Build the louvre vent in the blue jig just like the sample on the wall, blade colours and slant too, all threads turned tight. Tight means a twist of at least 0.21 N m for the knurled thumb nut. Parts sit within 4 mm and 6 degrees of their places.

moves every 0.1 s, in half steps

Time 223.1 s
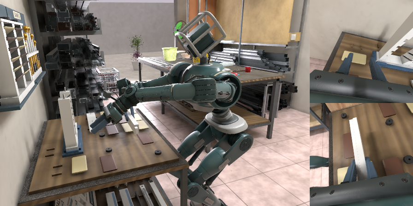C518 R462611534521577440406499466023e466591636 L430591465422556473467499594045e539549447

B499462500
B499461500
B499461500
B500462500
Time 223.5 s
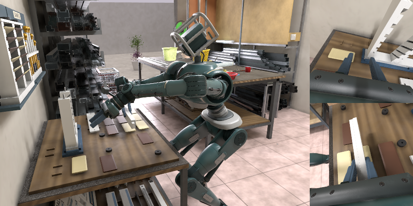C518 R456610549521577440406499466023e461591652 L425591481422556473467499594045e534549462

B500464500
B500465500
B500468500
B500471500
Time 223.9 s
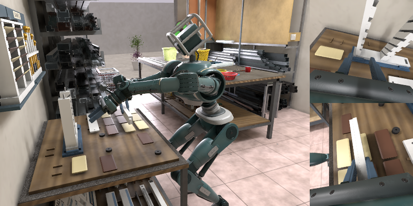C518 R451610563521577440406499466023e456591665 L420591494422556473467499594045e529549476

B499475500
B499479500
B500484500
B500489500
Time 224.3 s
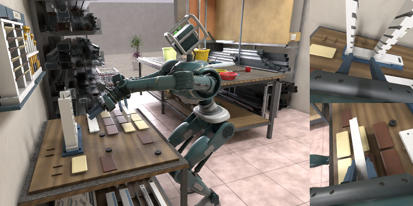C518 R449610572521577440406499466023e453591674 L417591503422556473467500594045e526549484

B500494500
hold
hold
hold
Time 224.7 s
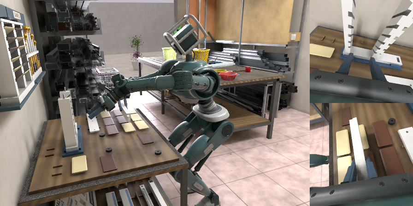C518 R448611573521577440406499466023e453591675 L416591504422556473467499594045e525549486

hold
hold
R510482502501506494500
R523460505502512488500
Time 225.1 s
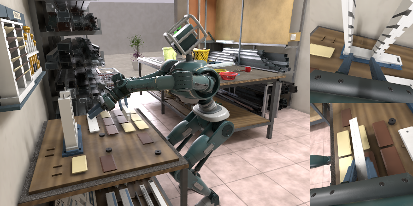C518 R449608573521577440405502469023e453591675 L416591504422556473467499594045e525549486

R539430506505522479500
R554406508506530473500
R562390507507534467500
R564384507509534464500
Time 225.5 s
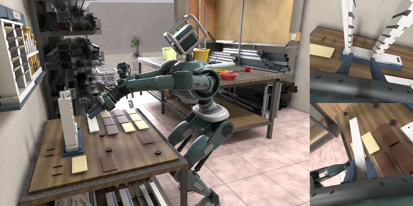C518 R460589575523575438403522490023e451584675 L416591504422556473467499594045e525549486

R561384505511536462500
R559382503511536462500
R555380502511536462500
R550378497511538462500
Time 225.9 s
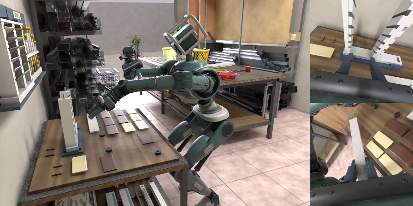C518 R472564575527574438413546518023e448569670 L416591504422556473467499594045e525549486

R541376490510538460500
R527378480512540458500 L502498502498502500500
R497386466514540456500 L515492506492506503500
R466402450516542455500 L532482513483514507500
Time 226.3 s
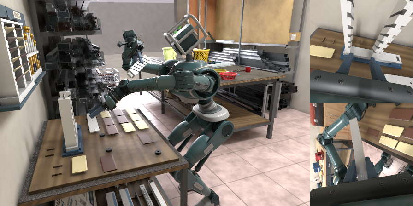C518 R475540570531571437440566545023e449552662 L418589505420554473470503595045e526549485

R432440437516542455500 L555460530466526513500
R409480431514542456500 L572438550452538519500
R393512433514540458500 L575418568445544524500
R389530435514536459500 L567408581443546525500
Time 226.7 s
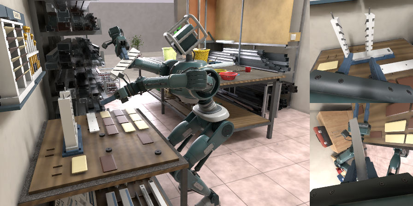C518 R456536556534569436478572566023e451545650 L432576516408533482493533594045e539547480

R392542441515534463500 L554404589443544523500
R399546446513532466500 L545406588447542522500e533464503
R421538459510526474500 L533426570458532516500e523468505
R448528473508518483500 L521450545473522510500e515478506
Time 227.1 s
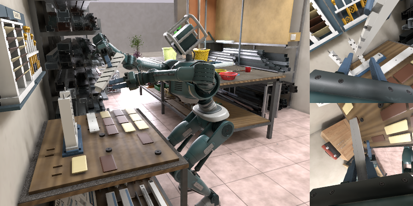C518 R438544546536567435508567574023e453546637 L441559532401517498509563577045e546541480

R472516488503510492500 L507474523487512506500
hold
hold
hold
L500500500
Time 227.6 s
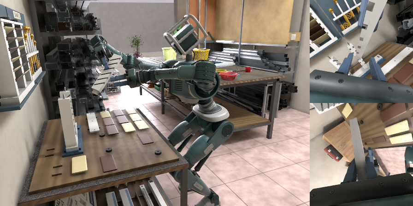C518 R436546545536566435512566574023e454546635 L441557534401515501511566574045e547540480

hold
L492498501
L474492504498500498500
L456492504497500496500
L444498504
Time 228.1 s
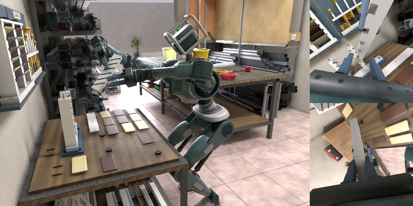C518 R436546545536566435511566574023e454546635 L437556535401516501512567574045e543538482

L442506503
L448508502
L464506501500500500465
L482504501
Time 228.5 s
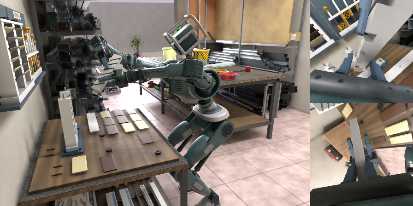C518 R436546545536566435511566574023e454546635 L426557535401517501512567574040e535537485

hold
hold
L502500500
hold
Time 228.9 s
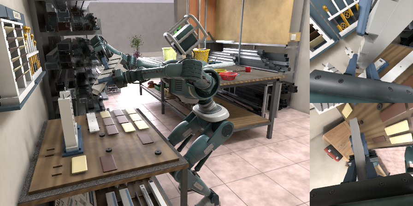C518 R436546545536566435512566574023e454546635 L425557535401517500512567574023e535537485

R500500500500500500522
R498498500
hold
hold
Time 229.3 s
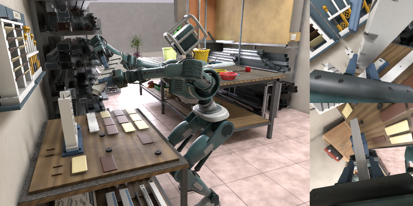C518 R436545545536566435512566574045e454545634 L426557535401517501512567573023e535538485

hold
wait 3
R495492509
R489478522
R484456543499498506529
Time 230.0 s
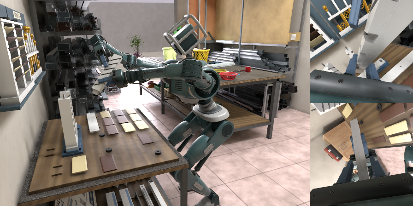C518 R434544547536566435512566574045e454544635 L425557535401517501512567574023e535538485

R481438561496494517500
R489432574495486533500 L506500501502498500500
R504440580496476553500 L518502501504496499500
R518458582500466567500 L503518506512490496500
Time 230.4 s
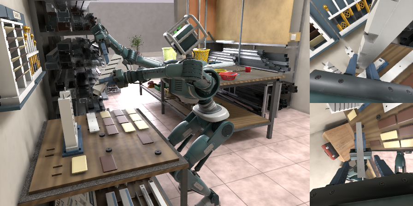C518 R432531562527572436489569572072e455537644 L427558535401517500511566574023e535538485

R520478582504462568500 L457544512525480490500
R518504582510458565500 L418570518534472485500e400512551
R516526583513454563500 L404580520538470484500e394522562
R518548580519452558500 L406580520538470486500
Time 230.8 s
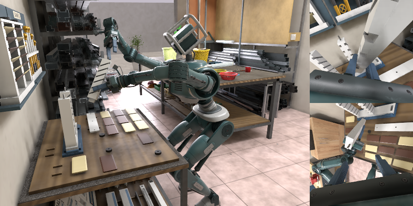C518 R436530579507583445439547564074e454536659 L414570538405527488502548588023e519541493

R518568578524450553500e497524577 L406580520540468484500
R518588578527448549500e502524585 L404580520540468484500
R520604578529446544500 L406580522538468484500
R519612572530448536500e507536576 L408578522536470487500
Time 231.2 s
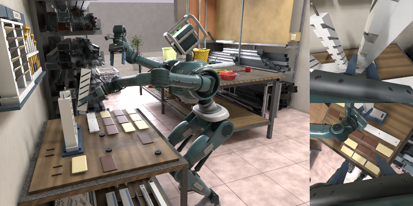C518 R440547595493592461409510540074e453542676 L394586542413543476485522596023e500550510

R517612562528454526500e510534565 L414572521534472487500
R516610556527458518500e508538553 L426560519531476489500
R516616554526460512500e507546546 L445546514525482492500
R516624554527460508500e506552542 L463530510516488496500
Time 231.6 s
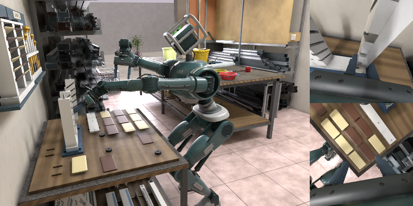C518 R443571608488596476401490509074e455550688 L379600546422556473469503595023e489562529

R518628552527460502500e508552537 L482514503508494499500
R515628548526462496500
R515628546523464493500
R516618542521468489500
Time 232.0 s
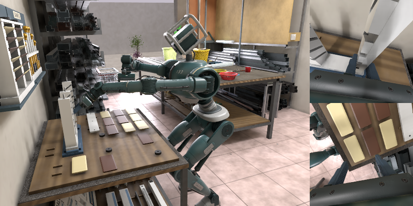C518 R447598618494599491403492479074e457562696 L376602546423557473467499594023e488564533

R513590532517476489500
R507558519511486492500
R503526508
hold
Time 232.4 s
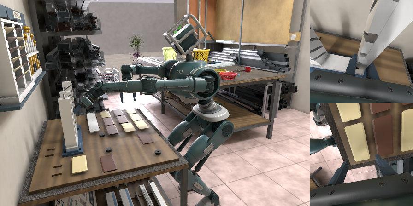C518 R449612623500600499406500467074e458567697 L376601546423557473467500594023e488564533

R500500500500500500500
hold
hold
R500518500 L492502501
R500538500 L486506502498500502500
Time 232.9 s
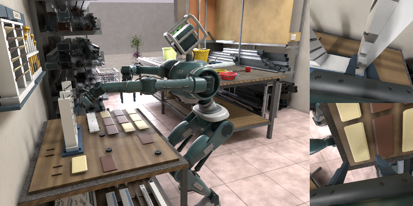C518 R449614623500600499406500467074e458568697 L375602546423557473467500594023e488564534

R500558502502498498500 L488514502
R500564502 L496516499
R502556500 L500520498
R500540500500500500471e503510504 L500522498
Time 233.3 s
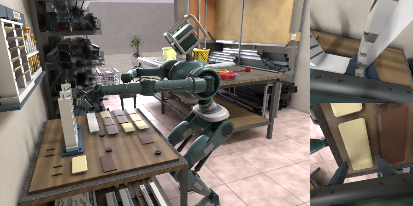C518 R449626623501600500406501466073e458573698 L374606546422556472467500594023e487566536

R500520500 L500516500
L500510500
hold
hold
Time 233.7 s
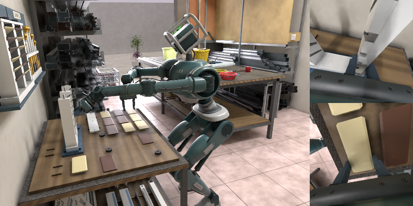C518 R449628623501600500406501466057e458573698 L374607546422556472467500594023e487567537

L500504500500500500522
hold
hold
hold
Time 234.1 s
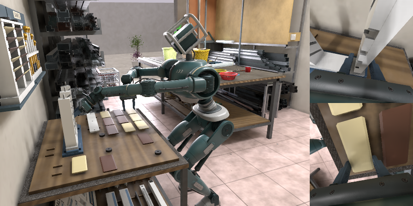C518 R449628623501600500406501466057e458573698 L374608546422556472467500594045e487567537

L500498502
hold
hold
hold
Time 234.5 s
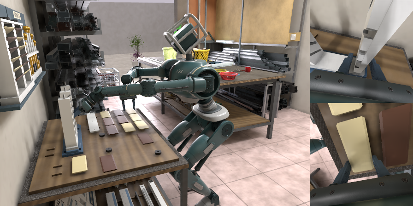C518 R449628623501600500406501466057e458573698 L374607547422556472467500594045e487567537

L504498499
L517488506
L532478509502500500477
L550466513510498502500
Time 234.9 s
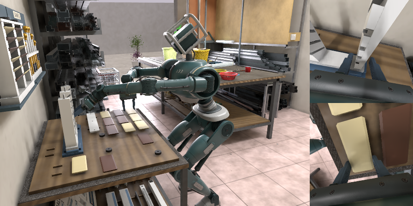C518 R449628623501600500406501466057e458573698 L379604548422556473467499594040e488564532

L564464509523494505500
L562474497544486508500
L550490483562480511500
L543502473570476510500
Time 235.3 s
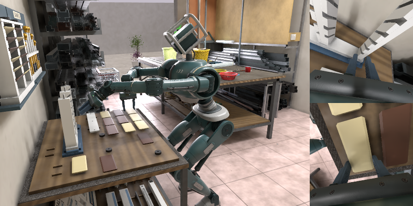C518 R449628623501600500406501466057e458573698 L391600547420558484458466584022e495561515

L543502473572476508500
L545500475571474504500
L545500473571472502500
L543502475569470500500
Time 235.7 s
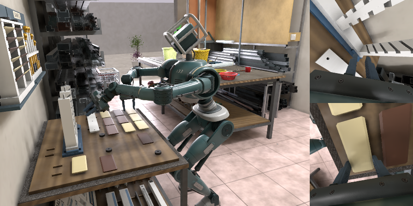C518 R449628623501600500406501466057e458573698 L400600541420560499447430547022e505567500

L543502475568468498500
L543500477568468494500
L541500478568468492500
L540498482568466492500
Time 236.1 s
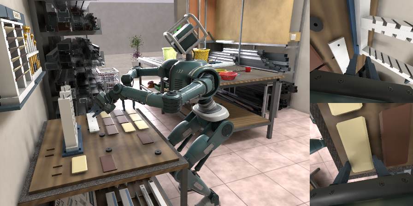C518 R449628623501600500406501466057e458573698 L409600537421561510439421496022e514574491

L540498484565466490500
L540498484565466488500
L538498484565466488500
L536498487567466486500
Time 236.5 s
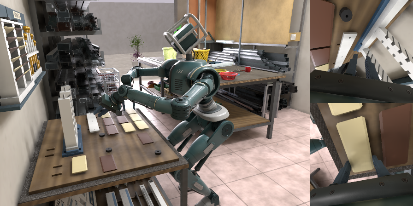C518 R449628623501600500406501466057e458573698 L417600534422559520441440447022e523579486

L535498491566466484500
L533496493564466484500
R500498500 L531496493564466482500
R500482500 L531496493564466480500
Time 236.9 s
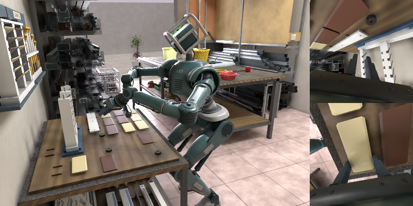C518 R449627623501600500406501466057e458573698 L424599532423557529453480414022e531584482

R499464494500502500500 L532494495566466480500
R502450469499510496500 L530492500564468480500e530508487
R501448437499522490500e467478438 L528494500564468478500
R498454407498532484500e459480413 L527494502566468478500
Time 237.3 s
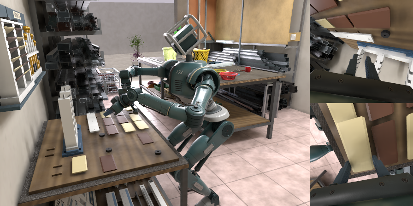C518 R449618615506600500403505476057e455570692 L431598532424554536475528407022e537586480

R497462387497538482500 L527492504565470476500
R496470377497540480500 L525490504565470474500
R492472376495542482500 L525490506565470474500
R488472378495544482500 L525490508565472474500e529500494
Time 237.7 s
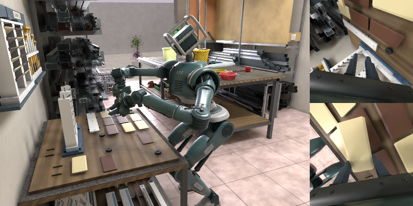C518 R448611590518598495402518505057e448568669 L436596533424548544503570428022e543589479

R486472379495544481500 L524490511565474474500e526502496
R482474377495544481500 L522490511563474473500
R476476378495544481500 L520494511559476473500
R471472383495544481500 L513492508543484479500
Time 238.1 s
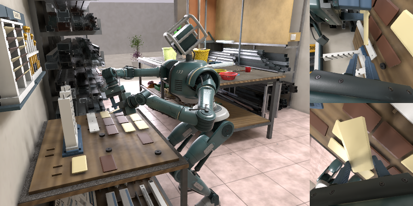C518 R444605565529595485412532534057e448566647 L441594535424542550527590467022e548590478

R468474392495542482500 L509494505529490488500
R469480416496534486500 L505498503515494494500
R478488445497522492500
R486496474497512496500
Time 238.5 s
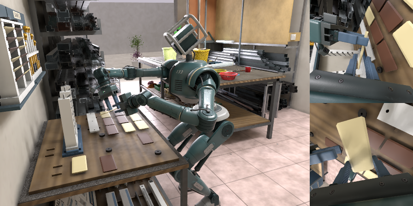C518 R439602549533591477424541551057e453563629 L441593536424540551532592476022e550590478

hold
hold
R498500502
hold
hold
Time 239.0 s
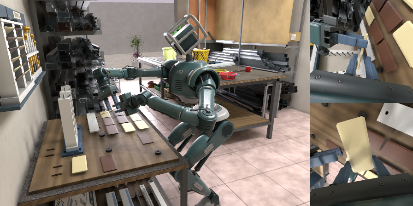C518 R439602549533591476425541552057e453563629 L441593536424540551532592476022e550590478

L487508510
L475516520500500498500
L467520525
L471516521500500498478
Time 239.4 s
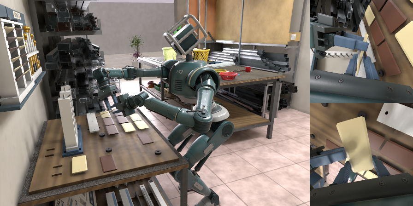C518 R438602549533591476425541552057e453563629 L437596539424540551533591476022e544592480

L482510513
L493504505
hold
hold
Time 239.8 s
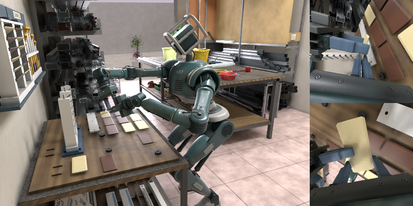C518 R438602549533591476425541552057e453563629 L435597541425541551533591476004e542593481

hold
R500500500500500500517
hold
R500498500
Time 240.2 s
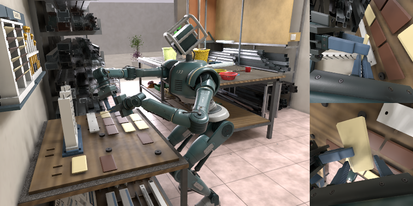C518 R438602549533591476425541552070e453563629 L435597541425541551533591476004e542593481

hold
hold
hold
R498496500
R493478505
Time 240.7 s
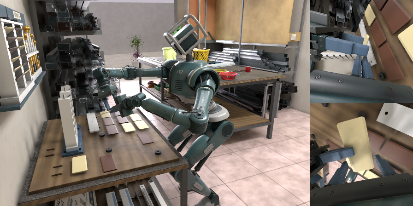C518 R438601549533591476425541552074e453563628 L435597541425541551533591476004e542594481

R486456514 L498500500500498500500
R488424530 L486500498500490498500
R495402547 L467502499499478496500
R505386562 L439504497499458492500
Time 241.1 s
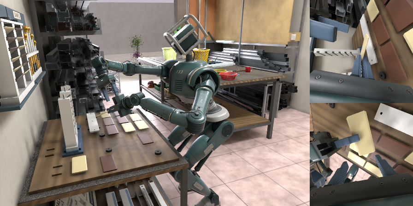C518 R436584556533591476425541552074e452556632 L430597540420543543538590480004e539594482

R511384571 L414504494498442488500
R515382573500498500500 L400502493498430486500
R514388571e507434547 L396502491498424486500e377502587
R512412555e512438539 L402502490498426486500
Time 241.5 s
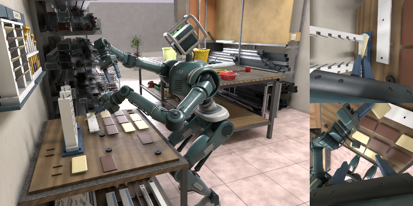C518 R439561571533591476424540551074e452544643 L410598538414551501551586501004e518597495

R510440539e512452527 L410502491498430486500
R505470518e508474511 L434502494499446490500
L459502498499466494500
L481500497499484496500
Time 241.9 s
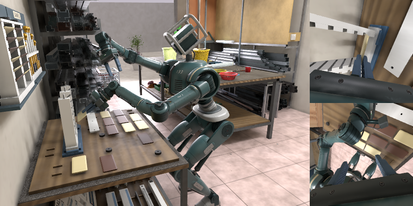C518 R440555574533591476424541551074e454537646 L397598537422557473554582519004e501592512

L494500501500494498500
hold
hold
L493506497
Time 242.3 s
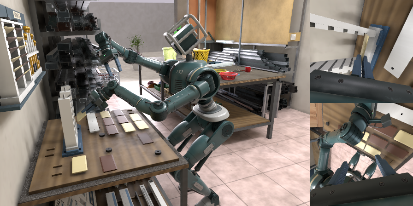C518 R440555574533591476424541551074e454537646 L397598537423557472554582519004e499591514

L485510494500502500500
L481512493
L479514493e494490503
L475516492e494482501
